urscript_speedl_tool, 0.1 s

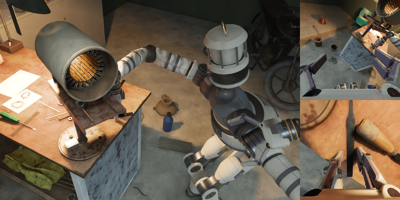R -133 867 867, 0 100 0, -29 0 96, 38. L 292 612 498, -85 52 7, -19 -43 88, 120. Camera 885, 3 66 75, 100 -4 0

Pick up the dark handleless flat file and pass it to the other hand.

speedl(in_tool([0.000, 0.000, 0.000, 0.00, 0.00, 0.00]), a=5) # right
rq_move(252) # right
speedl(in_tool([0.000, 0.000, 0.000, 0.00, 0.00, 0.00]), a=5) # left
rq_move(0) # left
